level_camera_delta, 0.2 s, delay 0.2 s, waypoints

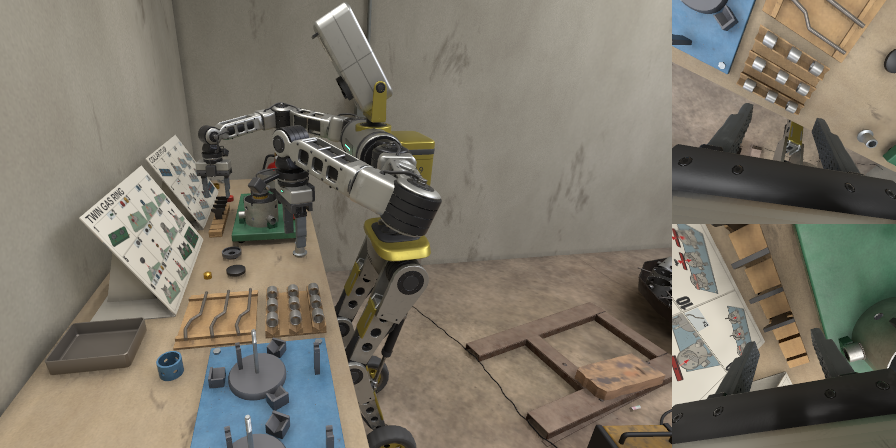R -420 450 1302, 1 100 0, 100 -1 2, 62. L -90 366 783, 0 100 0, -42 0 91, 71. Base. Camera 571, 0 40 92, 100 -1 0

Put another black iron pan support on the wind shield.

R494522504500485501500 L500500500500500501500 B500500500
